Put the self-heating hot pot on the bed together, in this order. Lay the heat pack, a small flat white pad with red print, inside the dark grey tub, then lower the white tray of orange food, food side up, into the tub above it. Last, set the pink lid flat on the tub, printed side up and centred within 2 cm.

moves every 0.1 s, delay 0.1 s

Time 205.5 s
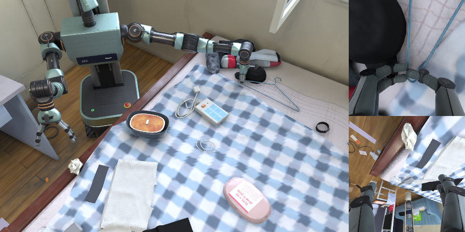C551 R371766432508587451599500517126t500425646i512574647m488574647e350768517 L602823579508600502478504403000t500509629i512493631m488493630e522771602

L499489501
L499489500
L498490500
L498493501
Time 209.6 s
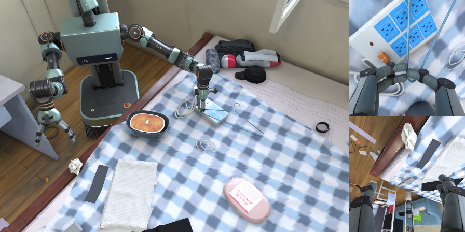C551 R371766432508587451599500517126t500425646i512574647m488574647e350768517 L535814513498598479506480402000t500509630i512493631m488493630e513794591

hold
L500498501
hold
hold
L500499500
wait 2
L499502501
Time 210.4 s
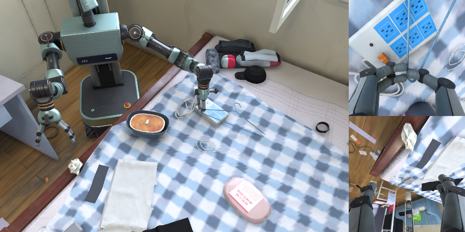C551 R371766432508587451599500517126t500425646i512574647m488574647e350768517 L535814513498598479506480402000t500509630i512493631m488493630e513794591

L499506501
L499508501
L499507501
hold
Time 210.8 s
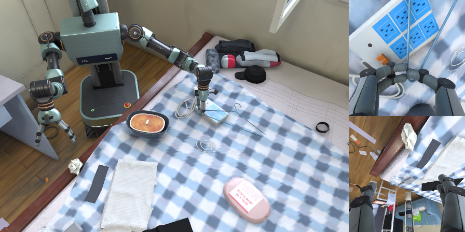C551 R371766432508587451599500517126t500425646i512574647m488574647e350768517 L535816513499598479506480402000t500509630i512493631m488493631e512794592

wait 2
Lt500494496i500504498m500503499
Lt500499500i500501500m500501500
Lt500502500i500499500m500498500
Lt500503500i500497500m500497500
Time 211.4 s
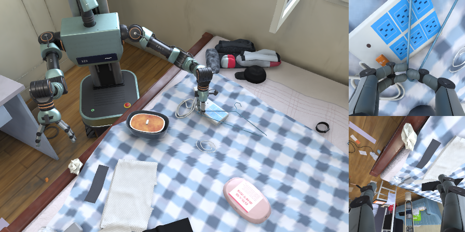C551 R371766432508587451599500517126t500425646i512574647m488574647e350768517 L535817513499598479506480402000t500509630i512493631m488493631e512795592

Lt500505500i500495500m500495500
Lt500507500i500492500m500492500
Lm500494500
hold
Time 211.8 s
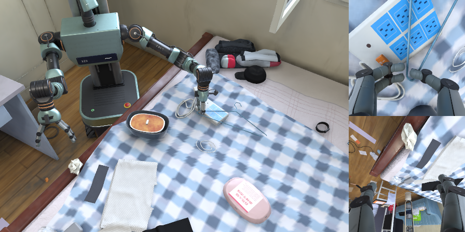C551 R371766432508587451599500517126t500425646i512574647m488574647e350768517 L535817513499598479506480402011t500515630i512487631m488487631e512795592

hold
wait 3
R499497501 L500497500
R499492501e500492500 L500492500e498494497
R499484501e500484500 L499484501e499485498
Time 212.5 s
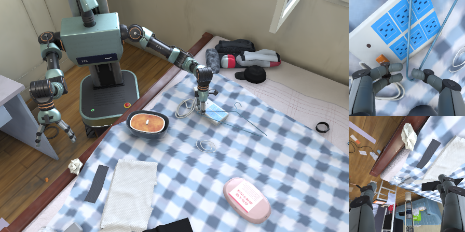C551 R371765432508587451599500517126t500425646i512574647m488574647e350768517 L535817513499598479506480402015t500517630i512484631m488485631e512795592

R499475501e500476500 L499475501e499479498
R499472501e500473499 L499472501e499478496
R499476501e500476500 L499475501e499480496
R499479500e500479500 L499478501e499481497
